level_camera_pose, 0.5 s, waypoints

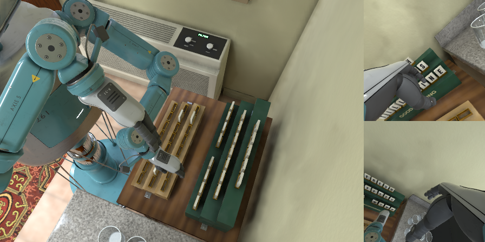R -107 512 244, 0 100 0, 80 0 -60, 96, tips 15 -12 123, 21 106 124, 4 106 125. L -47 930 269, 12 99 -5, -94 13 31, 30, tips 15 -16 124, 15 -78 126, 6 -44 74. Base. Camera 1148, -2 89 45, 100 2 0
R473628311500600500580500440096t500500500i500500500m500500500 L488733317512599495406513531030t500500500i500500500m500500500 B500500500

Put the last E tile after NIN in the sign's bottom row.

L472735335511599496406512531030
